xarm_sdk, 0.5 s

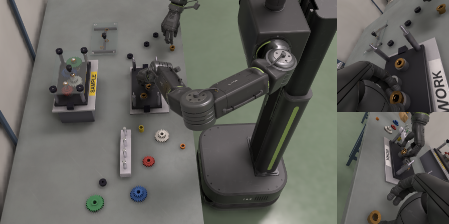R 369 -218 68, 0 0 -100, 50 87 0, 35, tips 12 16 105, 20 63 105, 5 63 105, -8 34 56, -18 33 50. L 477 27 46, 1 0 -100, -55 83 0, 17, tips 12 -25 104, 21 -54 105, 5 -55 106, -9 -36 47, -18 -35 43. Base. Camera 457 1000 1173, -3 -60 -80, -100 5 0
right.set_servo_cartesian([369.3, -217.6, 68.1, 179.9, -0.1, 150.0])
right.set_gripper_position(365)
right.move_thumb(12.4, 15.7, 104.8)
right.move_index(20.3, 62.7, 105.2)
right.move_middle(5.0, 63.0, 105.2)
right.move_ring(-8.0, 33.8, 55.8)
right.move_little(-18.0, 32.6, 50.0)
left.set_servo_cartesian([477.0, 26.9, 46.4, -179.8, 0.4, -146.6])
left.set_gripper_position(178)
left.move_thumb(11.6, -25.0, 104.3)
left.move_index(20.6, -53.9, 105.3)
left.move_middle(5.2, -55.0, 105.6)
left.move_ring(-9.0, -35.9, 47.3)
left.move_little(-18.3, -34.8, 43.2)
base.move(0.0, 0.0, 0.0)

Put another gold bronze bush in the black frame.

right.set_gripper_position(366)
right.move_thumb(12.5, 15.6, 104.8)
right.move_middle(5.0, 63.1, 105.2)
right.move_ring(-8.0, 33.9, 55.9)
right.move_little(-17.6, 32.9, 50.3)
left.set_servo_cartesian([477.3, 26.5, 53.5, -179.8, 0.4, -146.5])
left.set_gripper_position(200)
left.move_thumb(11.5, -24.0, 104.2)
left.move_index(20.6, -55.0, 105.4)
left.move_middle(5.2, -56.1, 105.7)
left.move_ring(-9.1, -36.2, 47.2)
left.move_little(-18.0, -34.9, 43.2)
base.move(0.0, -0.1, 0.0)
